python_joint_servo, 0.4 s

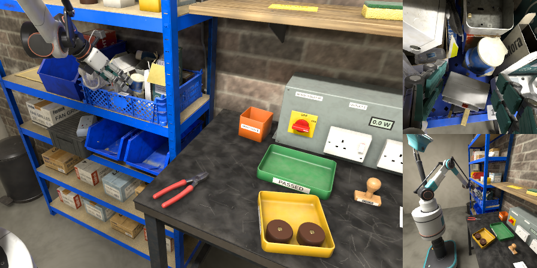R joints -34 50 139 -33 65 57, 747 328 107, 62 -18 -76, -27 -96 0, 76. Torso joints 197. Camera 28 -362 493, 75 38 -54, 46 -89 2
arm.servo_j([-0.587, 0.869, 2.429, -0.573, 1.134, 0.994])
arm.gripper.move(0.076)
torso.move(0.197)

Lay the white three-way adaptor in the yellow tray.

arm.gripper.move(0.042)
